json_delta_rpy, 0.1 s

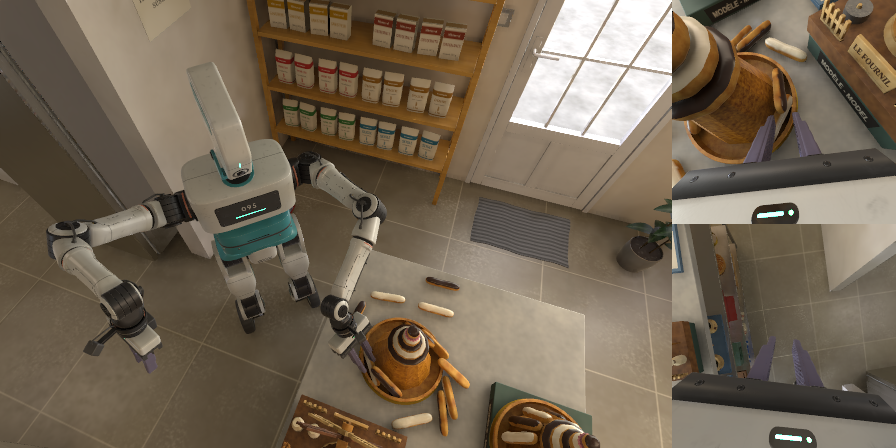R 503 -364 314, 13 -22 -97, -87 -50 0, 32. L 667 181 70, 46 22 -86, 42 -91 0, 33. Base. Camera 931 -24 1276, -53 22 -82, 39 92 -1

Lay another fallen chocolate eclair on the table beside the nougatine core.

{"left": {"position": {"x": 2.5, "y": 1.3, "z": -1.2}, "rotation": {"roll": 0.1, "pitch": -0.9, "yaw": 0.0}}}
